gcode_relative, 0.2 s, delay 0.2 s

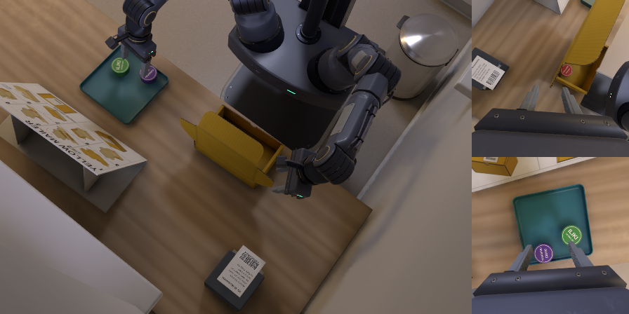R 474 -348 90, 25 -5 -97, -21 -98 -1, 72. L 586 197 209, 13 -41 -90, -94 -34 2, 46. Base. Camera 1006 247 1513, -30 -13 -95, -53 85 5

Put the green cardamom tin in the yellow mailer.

T1 G91 G1 X-0.8 Y-5.8 Z-0.9
